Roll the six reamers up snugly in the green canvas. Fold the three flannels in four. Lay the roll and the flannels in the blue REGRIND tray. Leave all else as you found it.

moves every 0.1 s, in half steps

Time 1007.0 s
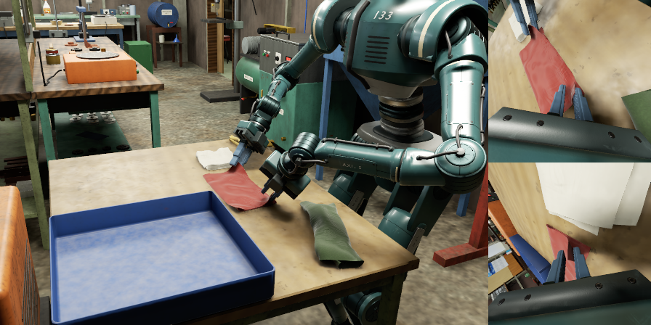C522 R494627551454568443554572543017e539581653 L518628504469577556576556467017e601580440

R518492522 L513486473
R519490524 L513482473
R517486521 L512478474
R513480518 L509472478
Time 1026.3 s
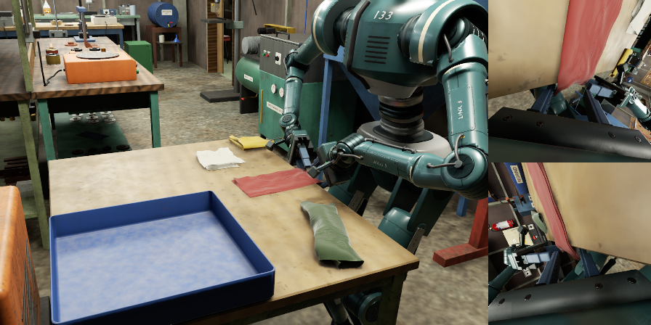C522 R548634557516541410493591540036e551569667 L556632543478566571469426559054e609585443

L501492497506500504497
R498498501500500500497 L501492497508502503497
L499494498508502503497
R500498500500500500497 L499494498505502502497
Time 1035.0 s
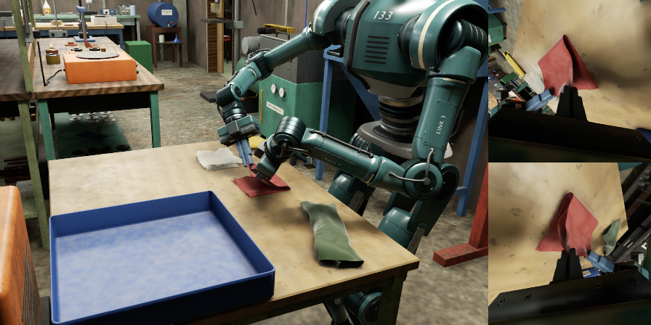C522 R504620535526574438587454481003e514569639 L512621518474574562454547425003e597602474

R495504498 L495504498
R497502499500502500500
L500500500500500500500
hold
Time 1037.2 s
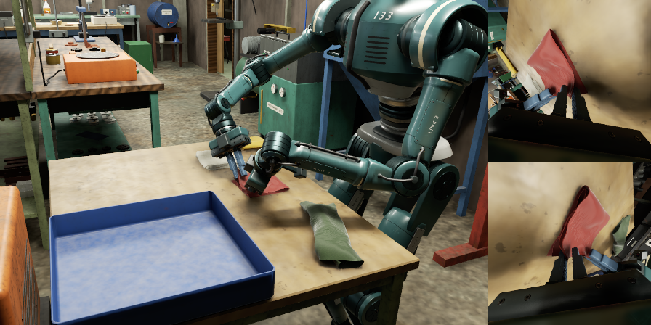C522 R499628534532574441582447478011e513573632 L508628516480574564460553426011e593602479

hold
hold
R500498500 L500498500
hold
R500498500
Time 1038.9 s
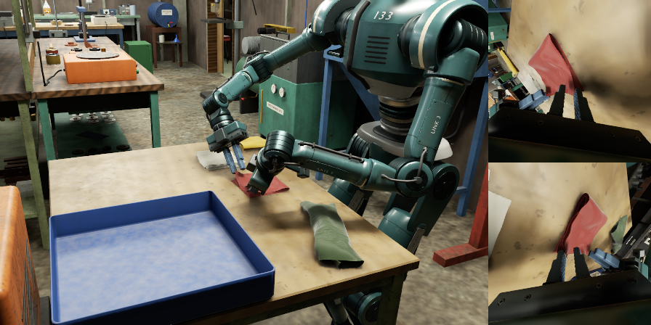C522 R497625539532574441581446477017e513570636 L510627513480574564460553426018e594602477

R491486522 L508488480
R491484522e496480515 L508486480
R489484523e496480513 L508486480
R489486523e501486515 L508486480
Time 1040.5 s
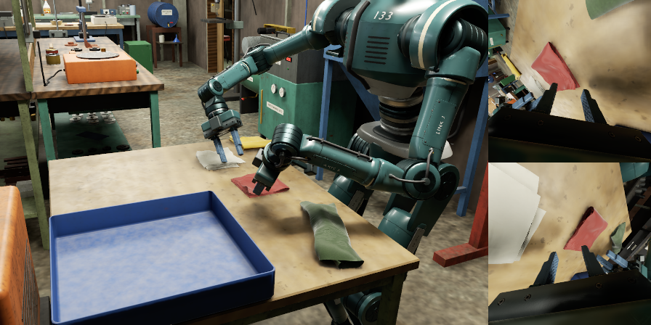C522 R493620549531577444585451479045e513564642 L513622508480575563456550426046e596602473

R487498536512480523500 L505498531484518513500
R484500539514478524500 L505498533483520515500
R482500540515476526500 L505498533483522515500
R483500542515476526500 L505498533483522515500
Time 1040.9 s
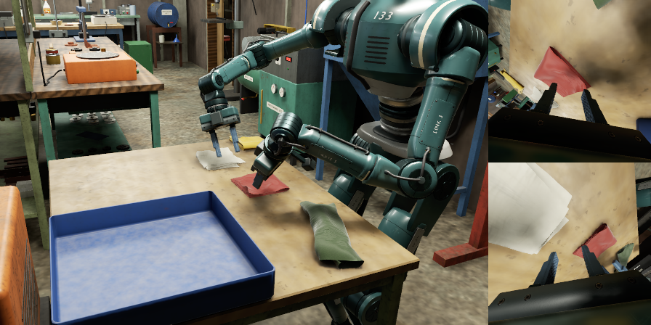C522 R489620558523588458595471492046e513560645 L514622516481581555439534429048e595602474

R485500541513476527500 L505496533483520515500
R486502538514476524500 L505500533485520514500
R486504538517474521500 L506502530485522514500
R487510536519474520500 L505506527486524512500
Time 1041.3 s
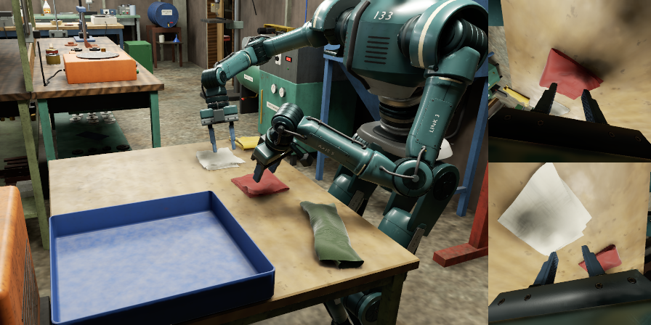C522 R486620565515594470599486505046e513557647 L515622522480585549427520435048e593601475

R488514533520472517500 L505510524487524511500
R488516530521472514500 L505512522487524509500
R490516530521472514500 L505512522487524509500
R491516527521474514500 L504512521487524509500
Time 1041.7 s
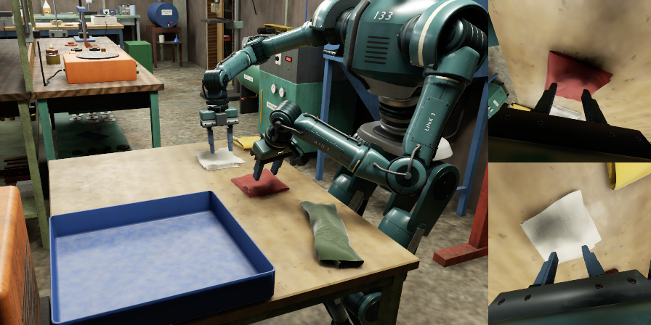C522 R483624573506599489596497527046e512557646 L516625527482589543414507450048e591601475

R491516527520474512500 L505514520488522508500
R491516522516480510500 L504514516490518507500
R493518517513486507500 L502516513493512504500
R496518511506492504500 L500516509496508502500
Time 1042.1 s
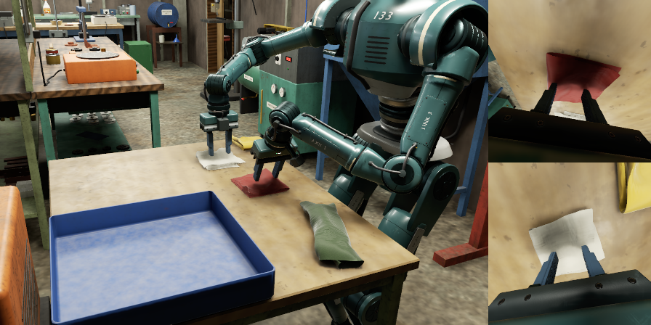C522 R482627577500600500592499539046e511557644 L517628530483591539408500460048e589600476

R498518505 L499516507
R501518502 L500514504
R500514500 L499512503
R500510500 L499508503
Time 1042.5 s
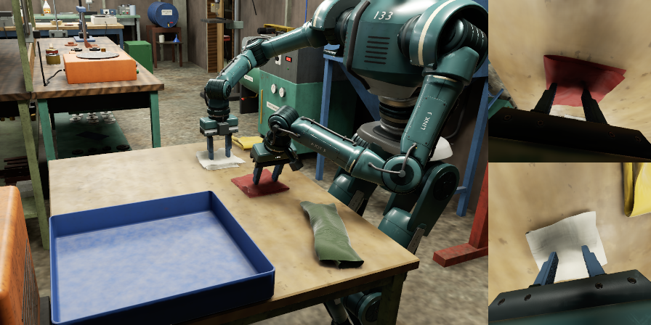C522 R482630578501600500592499539046e511558644 L517630531484591539408500461048e589600476

R500506500 L499504503
hold
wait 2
R500502500 L500502500
R500504500
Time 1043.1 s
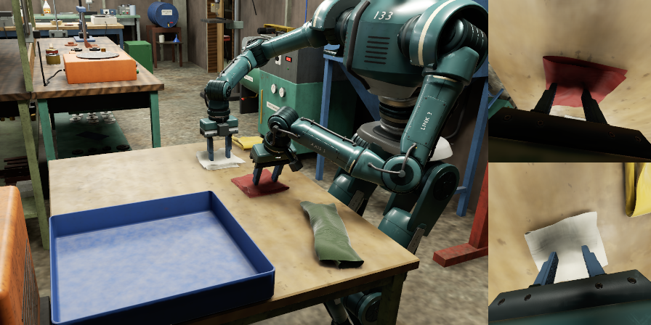C522 R482631578501600500592499539046e511559644 L517631531484591539408500461048e589601477

R500504500 L498504501
R500504500 L499506503
R500506500
L501504502
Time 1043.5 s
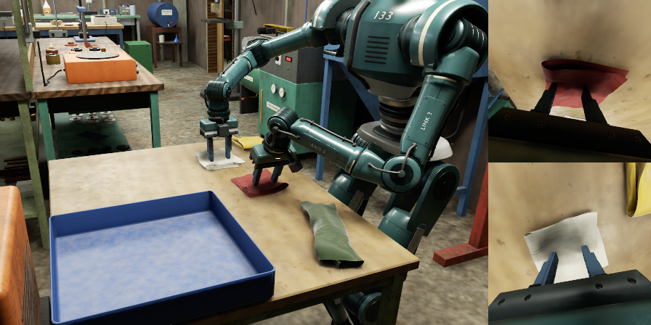C522 R482632578500600500592499539046e511559643 L516632532484591539408500461048e589601477

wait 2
L498504501
hold
R500506500500500500497
hold
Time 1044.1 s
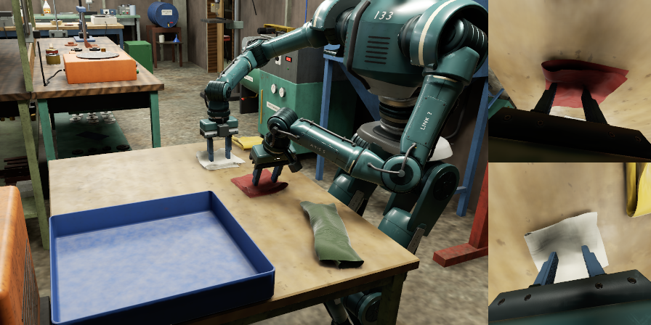C522 R482632578500600500592500539045e511559643 L516632532484591539408500461048e589601477

R500504500 L495504498
R501504502500500500497 L487504496
L478504491
R500506500500500500497 L469504487
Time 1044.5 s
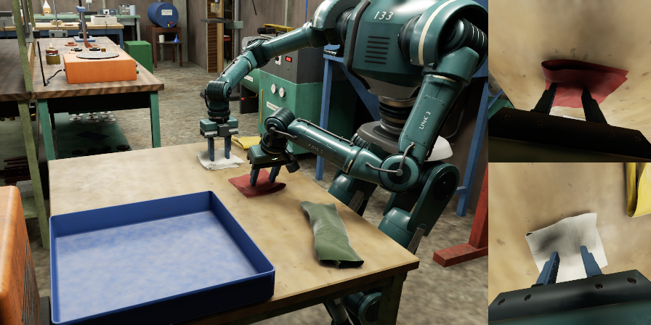C522 R482632578500600500592500539041e511559643 L514632531484590539408501461048e588600477

L462504483
R500504500500500500497 L460506482
L460504482
R498506501500500500497 L462504481
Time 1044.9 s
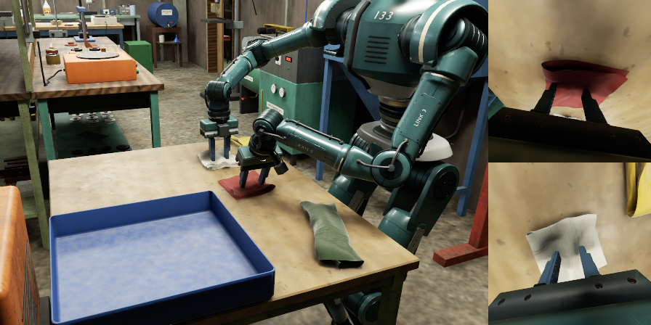C522 R482632578500600500592500539035e511559643 L506632528484590539408501461048e582598478

L460506482
R500504500500500500497 L460506482
L460504482
R500506500500500500497 L462506481
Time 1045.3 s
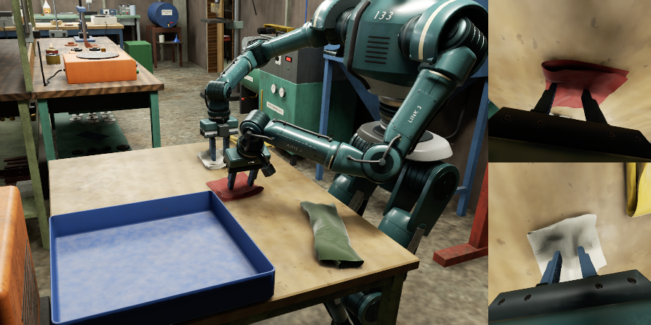C522 R482632578500600500592500540031e511559643 L498632524484590539408501461048e577595478

L460506482
R501506502500500500497 L460506482498500501500
L460506482
R500506500500500500497 L460506482
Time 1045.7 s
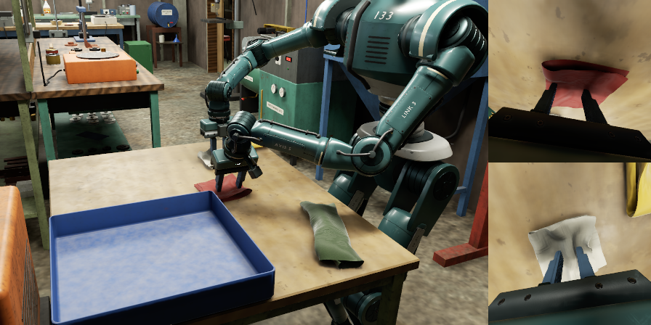C522 R482632578500600500592500540026e511559643 L490632521484590539408500461048e570591480

L460506482
R498506501500500500497 L460506482
L460506482
R501504502500500500497 L462506481
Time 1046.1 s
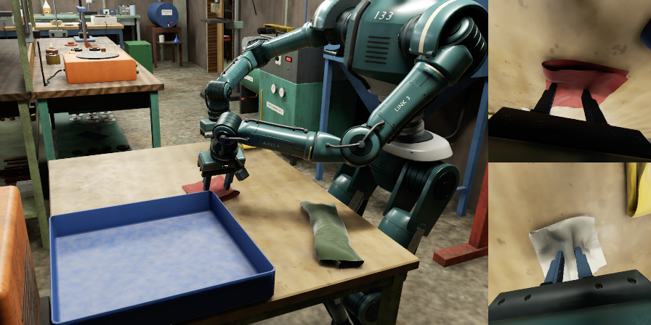C522 R482632578500600500592500540021e511559643 L482632517484590539408500461048e564585481

L462506481
R498506501502500499497 L460508482
R498506501 L460506482498500501500
R500506500499500498497 L462506481
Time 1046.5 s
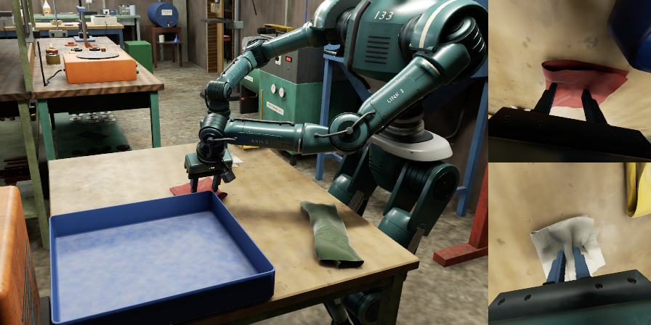C522 R482632578500600501592500540017e511559643 L474631514484590539408500461048e557578484

L462506483
R498506501500500500497 L468506485498500501500
L474506488
L482506491
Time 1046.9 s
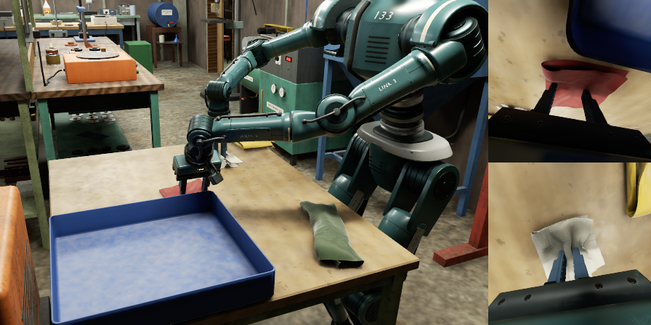C522 R482632578500600500592500540014e511559643 L467631511484591539408500461048e550569488

L488506495
hold
hold
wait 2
R500506500500500500495
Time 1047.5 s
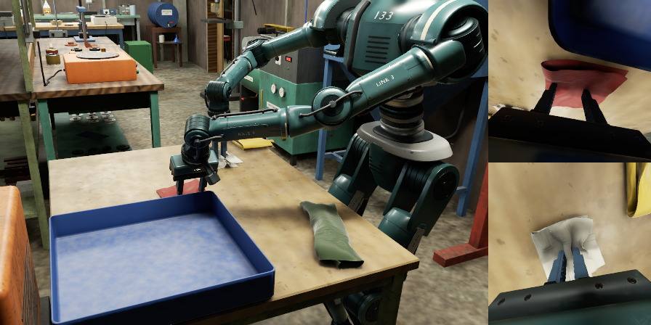C522 R482632578500600500592500540014e511559643 L466631510483591539408500461048e549567489

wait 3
R498506501500500500496
R498506501500500500504
hold
hold
R501504502 L499506498500500500497
R501500502 L500502496
R500490500 L502496495
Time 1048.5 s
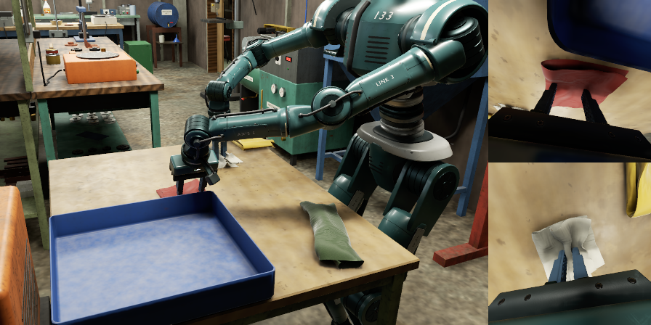C522 R482632578500600500592500540012e511559644 L466631510484590539408500461048e549567489

R499476498 L504486494
R500458496498496501500 L509474491504500503500
R502444495496492502500 L514466488506500504500
R503436492493486504500 L520464486511498504500
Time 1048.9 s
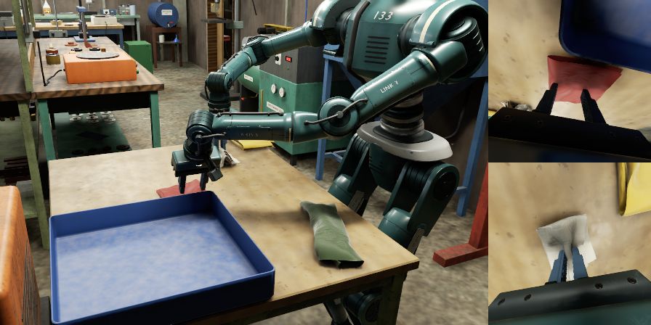C522 R482624577499600499591501542012e511556645 L468626508482590541408500461045e552572484

R502434486489482505500 L525462487514500506500
R504434482487478504500 L529466487517500507500
R505434479487474504500 L533468486520500508500
R505434479486472507500 L533468486522500509500
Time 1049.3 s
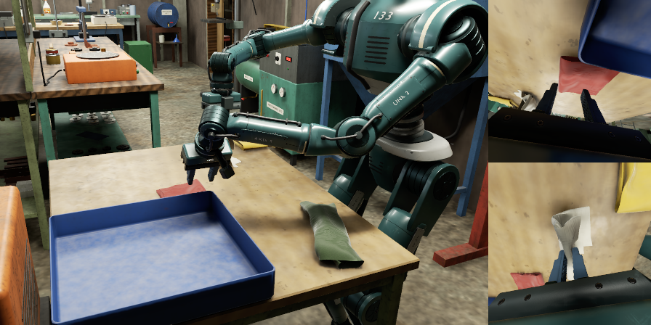C522 R483609574496599490582509556012e512551649 L474619506478583551408499461045e561581476

R505436479486472507500 L533470486522500509500
R506434477485472505500 L535470485522500509500
R506436477485472505500e501474511 L535470485522500509500
R506436477484472508500 L533468486522500509500
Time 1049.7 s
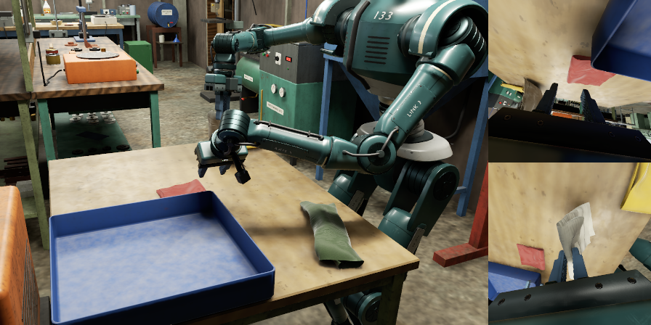C522 R484595569494597478568520570012e512547651 L482612503472572563408499460045e571588471

R505436475485472510500 L532470488524500508500
R508440471485474510500 L531470491524500508500
R510442466486476512504 L530472494522500509500
R512444461485478514500 L530472496522500509500
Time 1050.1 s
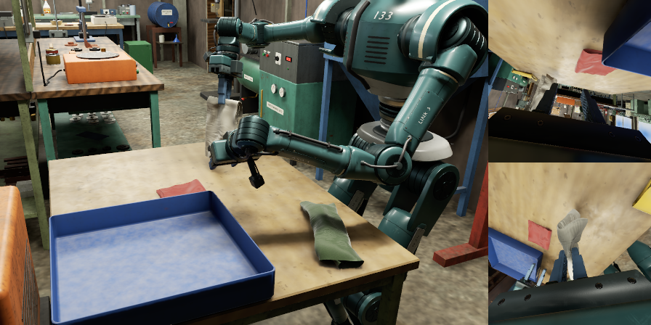C522 R486582563492594466551533579010e512544652 L489605501467558574408499460045e579592470

R512448458484478517504 L530474501525500510500
R512448456484478517500 L528474502525500510500e533518499
R513450455484478517500 L528474502525502510500e532516502
R515450454484478517500 L528474502525500510500
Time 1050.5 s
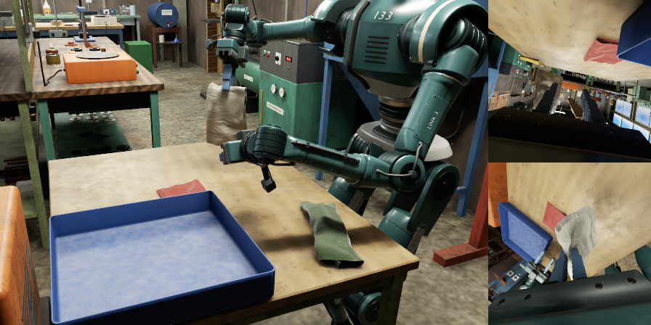C522 R488572555488589456535546582010e510542649 L494600501464544582408500460045e586597470

R515450454482480518504 L529474504525500510500
R512448453482480518500 L529472504523500511500
R512450453484480517500 L528472502523500511500
R515450454485478519500 L528474502525500510500
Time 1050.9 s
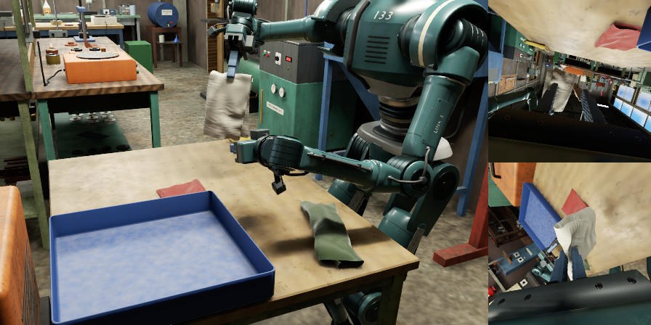C522 R492560544484580442514560579009e508542646 L501594502461524589408499460045e592600473

R515450454485478519500 L528474502524502508500
R512454458486482516500 L526476503522502509500
R511458463487484513500 L521478503520500508500
R508468471489486510500 L517484503516500505500
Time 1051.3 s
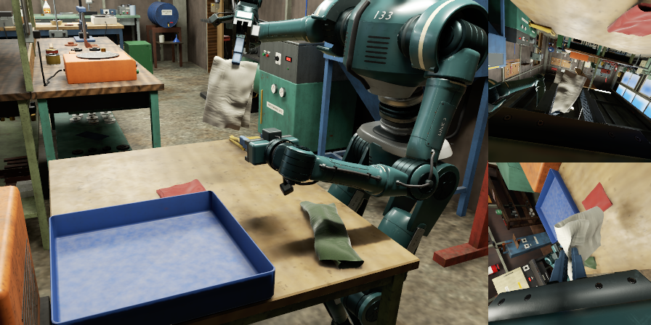C522 R495550535484571431495569572009e505541641 L507588502461506592408500461045e597603477

R505476479491490509500 L513488503511500504500
R503486487 L507492501506500504500
R504494494498498501500 L504496500
hold
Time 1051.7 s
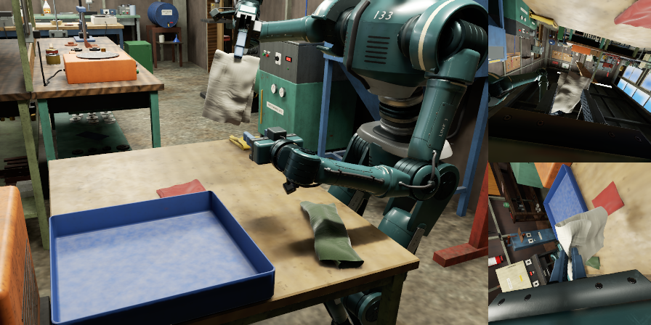C522 R496546532484568428489571569009e503541639 L508587503460500592408500460045e598604479

hold
hold
hold
hold
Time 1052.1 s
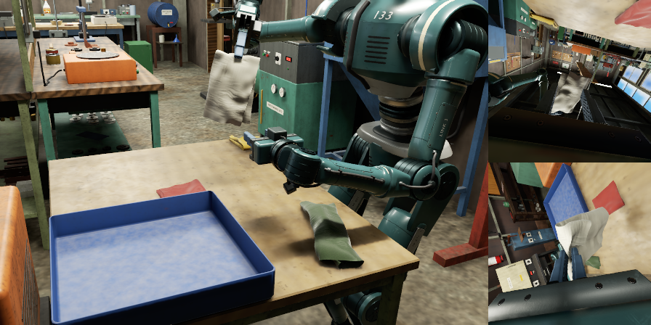C522 R496546532485568428489571569009e503541639 L509587503460500592408500460045e598604479

hold
hold
hold
hold
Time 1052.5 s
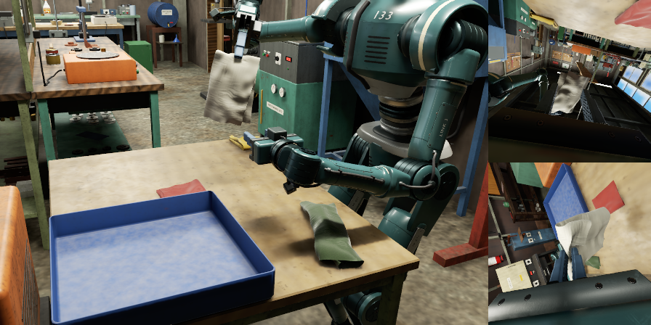C522 R496546532485568428489571569009e503541639 L509587503461500592408500461045e598604479

hold
hold
hold
hold
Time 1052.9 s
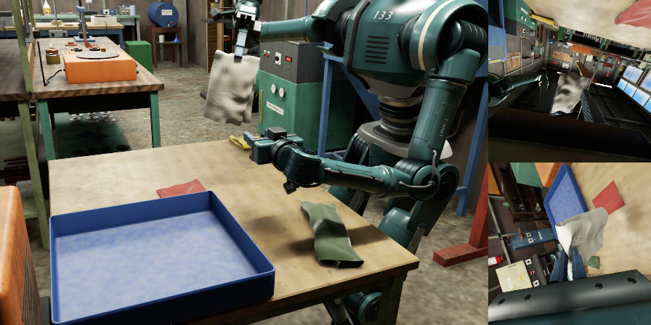C522 R496546532485568428489571569009e503541639 L509587503460500592408500460045e598604479

hold
hold
hold
hold
L498500501
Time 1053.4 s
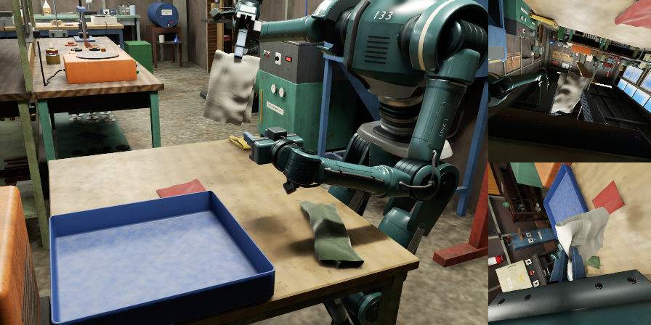C522 R496546532485568428489571569009e503541639 L509587503460500592408500460045e598604479

R499500498500504500500
R496500497498508501500 L496500502
R496502497499510503500 L496502502500498500500
R496504496500514500500e496492497 L494502501500496500500
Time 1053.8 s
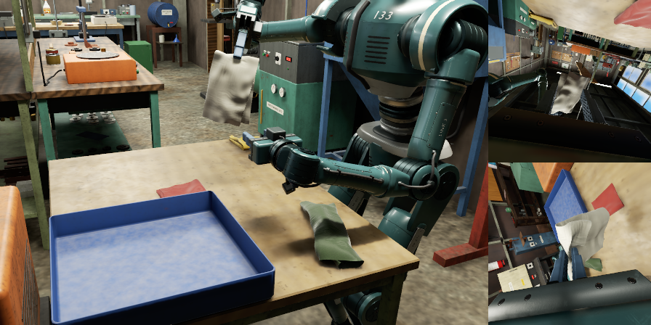C522 R495547531481567428491572569009e503541638 L508587503460500592408500460045e598604479

R495504494500520500500 L492502502500494500500
R494502492500522500500 L490502503
R494504492500522500500 L491502504502496499500
R492504493500522500500 L488502504500494500500
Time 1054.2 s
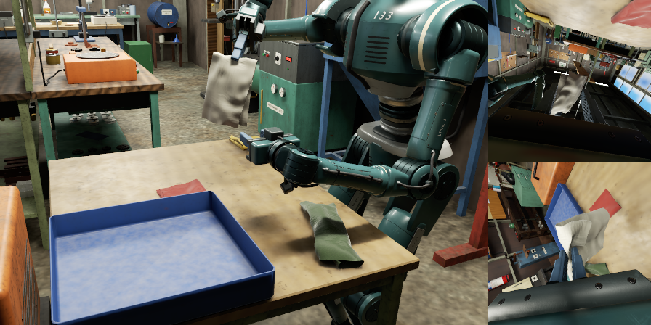C522 R494547530469567433504572570009e502540635 L506587504457500590410500457045e598604480

R493504495501524502500 L490502503500494500500
R495504494501524502500 L490502503500494500500
R494504492500524500500 L490502503500494500500
R492504493500524500500 L488502504500494500500
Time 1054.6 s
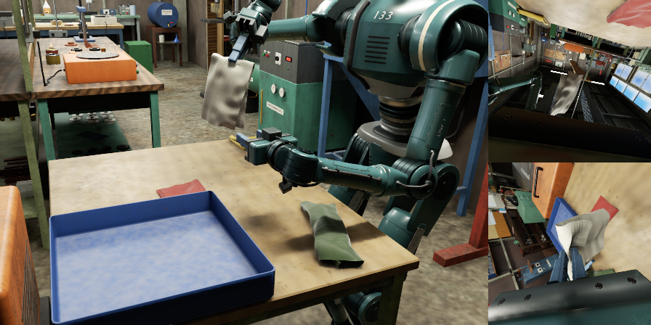C522 R493548528458567439516572568009e499540630 L504588504453500588412500453045e598605482

R492504493500524500500 L488502504500496500500
R492504493500524500500 L491502504500496500500
R492506493500524500500 L490502503500494500500
R494506492500522500500 L490502503500494500500
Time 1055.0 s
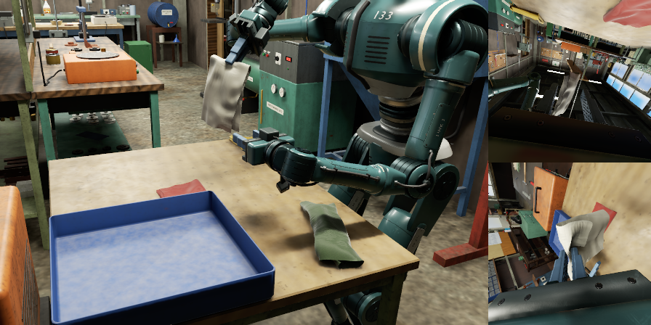C522 R491549527448567447528572564009e497540622 L501588505449500586414500449045e598605483

R494504492500522500500 L490502503500496500500
R495504494500522500500 L490502503500496500500
R495502494501520502500 L490502503500496500500
R496502496501518502500 L493500504500496500500
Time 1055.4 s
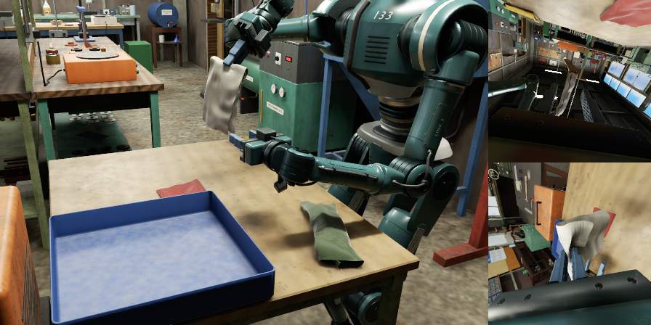C522 R490550525440567456537572559009e495539615 L499588506447500585415500447045e597605484

R496502496500512500500 L495500503500496500500
R496502497500508500500
L498502501
R500502500500502500500
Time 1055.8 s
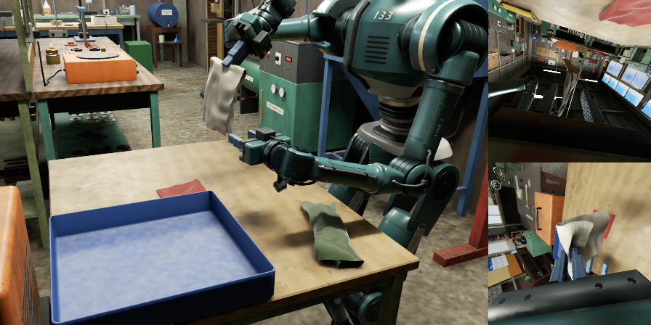C522 R489551525438567459540572557009e495539612 L499589506446500584416500446045e598605485

R500500500
hold
hold
hold
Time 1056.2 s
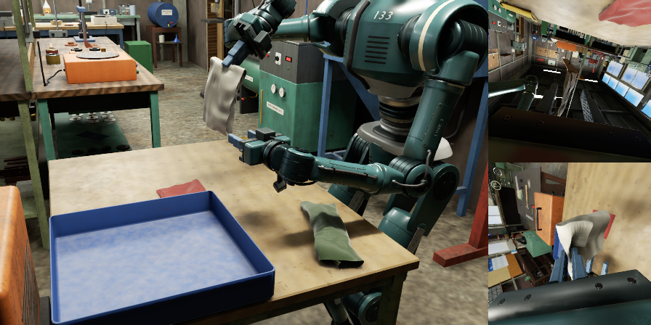C522 R489551525438567459540572557009e495539611 L499589506446500584416500446045e597605485

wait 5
L499500503
L498500505
L495498512
L491498518
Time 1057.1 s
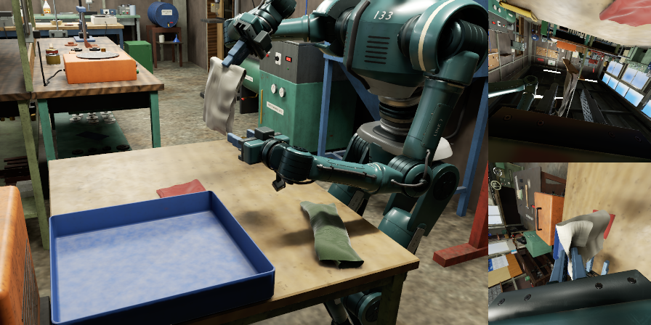C522 R489551525438567459540572557009e495539611 L498588508446500584416500446045e597605486

L486498525
L484498530
L483498533
L484498530
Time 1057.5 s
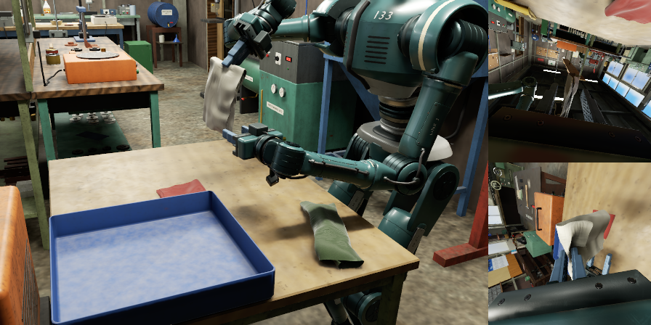C522 R489551525438567459540572557009e495539611 L495588513446500584416500446045e595605488

L486498525
L488498521
L494500514
L497500508
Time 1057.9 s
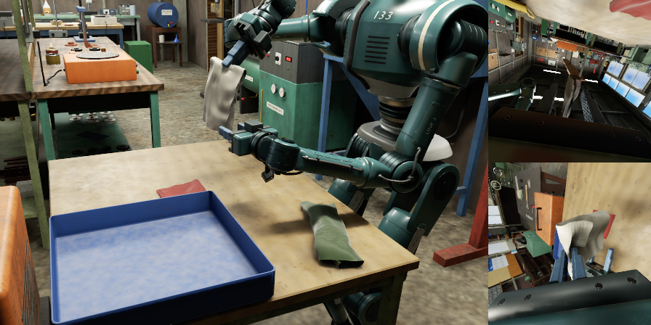C522 R489551525438567459540572557009e495539611 L492588518446500584416500446045e593605491

L499500503
hold
hold
L500500500500498500495
hold
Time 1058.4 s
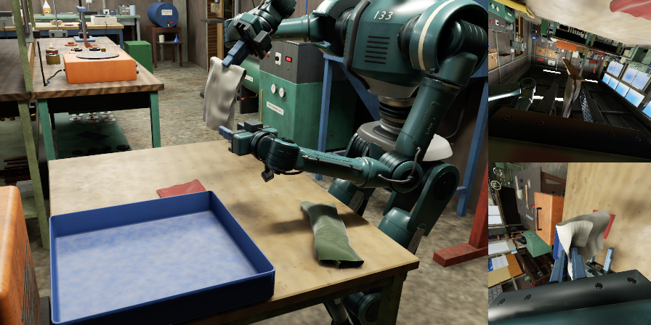C522 R489551525438567459540572557009e495539611 L492588518445500584416500445040e593605491

L500500500500500500495
hold
L500500500500500500495
hold
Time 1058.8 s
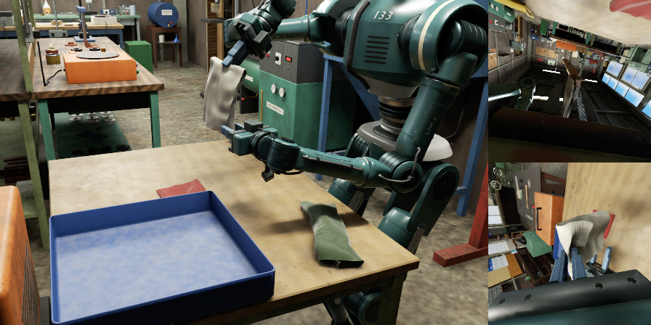C522 R489551525438567459540572557009e495539611 L492588518445500584416500445030e593605491

L500500500500500500495
hold
L500500500500500500495
hold
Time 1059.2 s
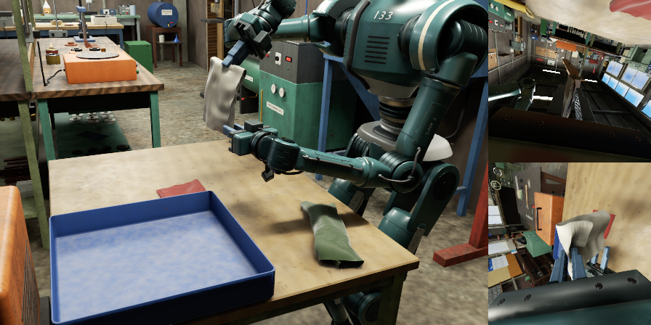C522 R489551525438567459540572557009e495539611 L492588518445500584416500445020e593605491

L500500500500500500495
hold
L500500500500500500495
hold
